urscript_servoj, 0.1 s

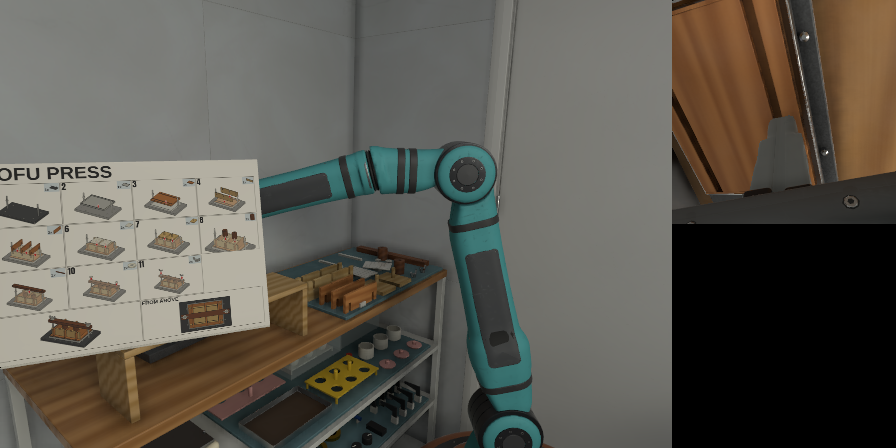R joints -44 9 96 -6 66 -56, 587 484 80, 18 3 -98, -96 -22 -18, 0. Base. Camera -343 889 489, 73 -65 -22, -66 -75 1
servoj([-0.7763, 0.1537, 1.6786, -0.1119, 1.1539, -0.9772])
rq_move(255)
set_base([0.000, 0.000, 0.0000])

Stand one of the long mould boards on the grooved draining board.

servoj([-0.7079, 0.1243, 1.6708, -0.0837, 1.2146, -1.0465])
set_base([0.000, 0.000, 0.0001])
